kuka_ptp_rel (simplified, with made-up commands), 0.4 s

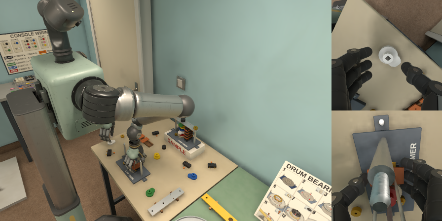R joints 74 11 -127 114 -58 -28 10, 272 -56 46, -3 0 -100, -100 2 3, 54, tips 0 -37 145, 23 31 146, 0 34 147, -23 30 146. L joints 72 59 -125 125 -49 -32 0, 269 268 59, -4 -3 -100, 83 55 -5, 48, tips 0 33 145, 23 -32 147, 0 -32 147, -23 -32 147. Torso joints 938. Base. Camera -138 -809 939, 54 65 -53, 77 -64 0

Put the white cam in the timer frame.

R: PTP_REL {A1 -0.10, A2 -0.09, A3 -0.01, A4 -0.22, A5 0.06, A6 0.04, A7 -0.11}
R: GRIP(39.7)
R: SET_middle({middle_x 0.0, middle_y 1.3, middle_z 0.8})
L: PTP_REL {A1 -1.60, A2 -1.49, A3 0.08, A4 -2.01, A5 1.02, A6 -0.36, A7 0.08}
L: GRIP(45.5)
L: SET_thumb({thumb_x 0.0, thumb_y -1.8, thumb_z 0.1})
L: SET_index({index_x 0.0, index_y 1.7, index_z 0.0})
L: SET_middle({middle_x 0.0, middle_y 2.4, middle_z 0.1})
L: SET_ring({ring_x 0.0, ring_y 1.5, ring_z 0.0})
